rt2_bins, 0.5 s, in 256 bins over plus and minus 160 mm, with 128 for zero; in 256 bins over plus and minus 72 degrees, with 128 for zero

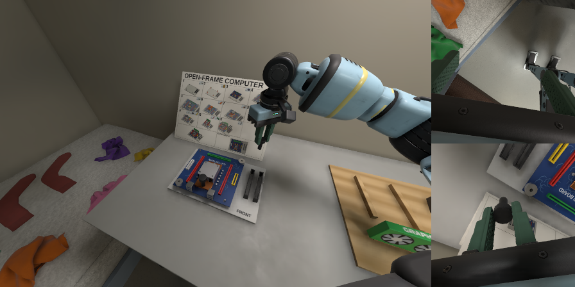R 556 -228 141, -1 0 -100, -20 98 0, 23. L 358 460 103, -1 0 -100, 0 -100 0, 110. Base. Camera 220 -14 443, 74 -13 -66, -17 -99 0

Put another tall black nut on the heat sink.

0 133 222 129 128 128 164 212 128 128 128 128 128 128 0 128 128 128
